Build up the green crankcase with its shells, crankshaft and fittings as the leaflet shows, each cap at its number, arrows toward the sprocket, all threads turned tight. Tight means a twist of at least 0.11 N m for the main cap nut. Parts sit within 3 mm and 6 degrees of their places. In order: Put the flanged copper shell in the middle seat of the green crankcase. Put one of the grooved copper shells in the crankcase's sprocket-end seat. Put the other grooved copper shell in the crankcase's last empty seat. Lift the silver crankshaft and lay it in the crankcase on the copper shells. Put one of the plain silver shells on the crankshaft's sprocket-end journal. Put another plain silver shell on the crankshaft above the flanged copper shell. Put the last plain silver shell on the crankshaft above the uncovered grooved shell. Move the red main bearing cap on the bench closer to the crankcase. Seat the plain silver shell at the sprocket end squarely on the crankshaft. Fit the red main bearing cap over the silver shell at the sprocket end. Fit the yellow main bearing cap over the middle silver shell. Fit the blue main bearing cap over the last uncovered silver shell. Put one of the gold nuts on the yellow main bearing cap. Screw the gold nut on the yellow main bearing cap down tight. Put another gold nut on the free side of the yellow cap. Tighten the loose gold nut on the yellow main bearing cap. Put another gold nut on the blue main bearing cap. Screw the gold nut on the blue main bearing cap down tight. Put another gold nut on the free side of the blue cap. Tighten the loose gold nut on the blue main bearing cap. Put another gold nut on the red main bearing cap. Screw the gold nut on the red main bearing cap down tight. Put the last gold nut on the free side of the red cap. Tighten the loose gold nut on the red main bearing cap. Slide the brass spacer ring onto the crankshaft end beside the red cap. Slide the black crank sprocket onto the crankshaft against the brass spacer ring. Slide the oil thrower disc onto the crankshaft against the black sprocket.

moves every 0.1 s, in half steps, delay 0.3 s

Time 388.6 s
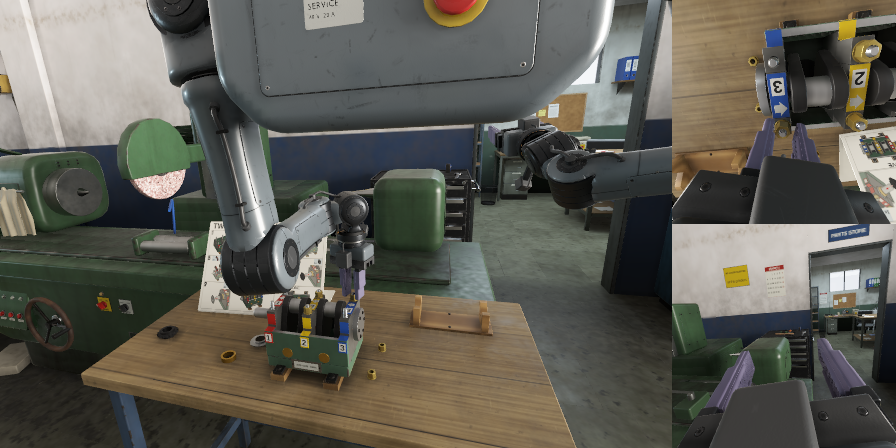C516 R601505464512481597599490486080e643509343 L504597443500600499411500546025e467543368

L500500500500388500500
L502500500502388500500
L500500500502388502500
L500500500500386502500
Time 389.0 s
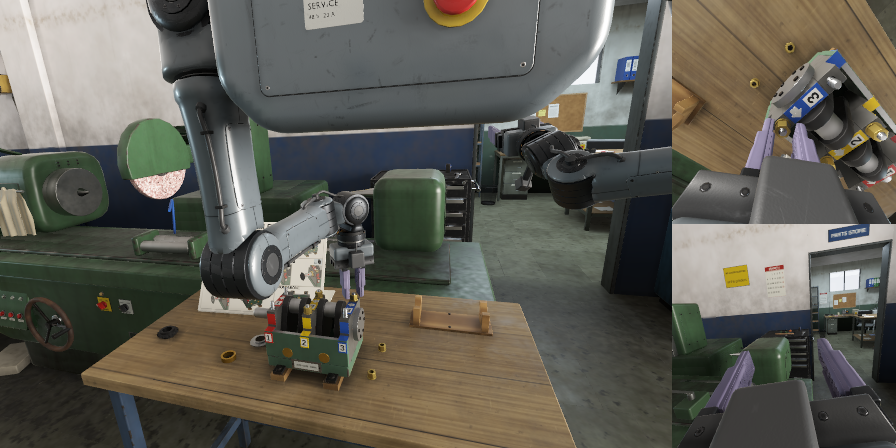C516 R601505464512481597599490486080e643509343 L504597443500600499408500461025e461543367

L500500500502386500500
L500500500502388500500
L498500500500388500500
L502500502502388500500
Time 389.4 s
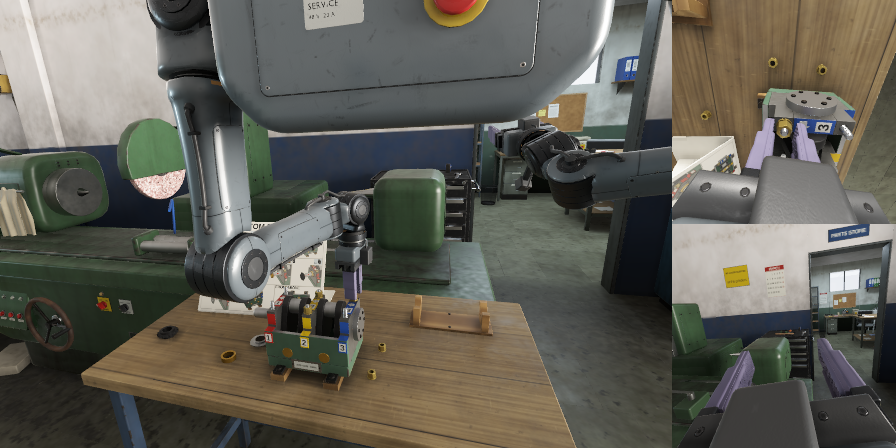C516 R601505464512481597598490486080e643509343 L504597443500600500481500402025e455543367

L502500500502388500500
L500500500500388500500
L500500500500386500500
L500500500502386500500
